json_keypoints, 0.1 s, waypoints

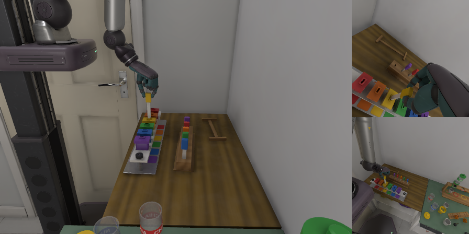R 368 -2 204, -1 -3 -100, 99 -11 -1, 8, tips 15 30 124, 15 62 125, 7 45 63, -10 42 56, -22 42 51. Camera 438 -843 493, 4 91 -42, 100 -4 1
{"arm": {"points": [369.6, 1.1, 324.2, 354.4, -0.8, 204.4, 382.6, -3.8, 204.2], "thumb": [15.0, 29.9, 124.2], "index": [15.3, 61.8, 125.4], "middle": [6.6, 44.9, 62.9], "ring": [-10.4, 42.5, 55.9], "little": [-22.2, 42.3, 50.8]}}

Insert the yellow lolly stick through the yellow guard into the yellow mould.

{"arm": {"points": [369.3, 1.0, 320.8, 358.2, -1.3, 200.9, 378.1, -3.4, 200.8], "thumb": [16.1, 43.5, 120.2], "index": [17.3, 49.0, 120.9], "middle": [6.6, 44.4, 63.1], "ring": [-10.6, 42.7, 55.8], "little": [-21.6, 41.9, 51.1]}}
